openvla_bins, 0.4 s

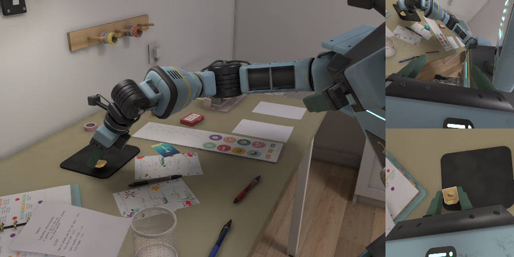R -252 78 983, -50 71 49, 28 -40 87, 36. L 203 -62 479, -8 3 100, 86 -49 9, 110. Camera 527, 0 -91 -42

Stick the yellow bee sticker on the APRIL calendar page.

138 126 117 128 118 123 76 128 128 128 128 128 128 255
